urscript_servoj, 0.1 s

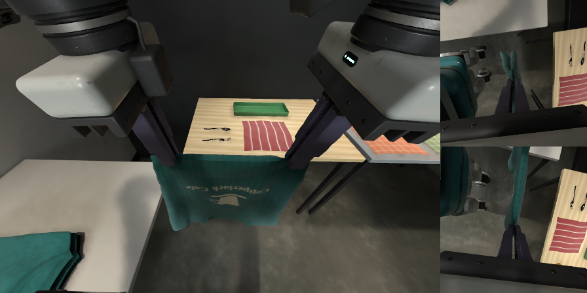R joints 118 37 -75 119 -60 101 -4, 323 -109 386, 12 7 -99, 99 4 12, 6. L joints 132 38 -89 120 -54 91 -3, 314 104 385, 12 -6 -99, 99 4 12, 6. Torso joints 401. Base. Camera 153 6 573, 71 5 -70, 7 -100 0
servoj([2.0642, 0.6489, -1.3021, 2.0763, -1.0508, 1.7660, -0.0714]) # right
rq_move(243) # right
servoj([2.3084, 0.6596, -1.5533, 2.0992, -0.9480, 1.5963, -0.0560]) # left
rq_move(242) # left
set_torso([0.401])
set_base([0.000, 0.000, 0.0000])

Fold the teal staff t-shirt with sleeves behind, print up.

servoj([2.0676, 0.6504, -1.2994, 2.0816, -1.0482, 1.7656, -0.0663]) # right
rq_move(240) # right
servoj([2.3123, 0.6597, -1.5507, 2.1034, -0.9459, 1.5962, -0.0518]) # left
rq_move(240) # left
set_base([-0.041, 0.000, -0.0001])
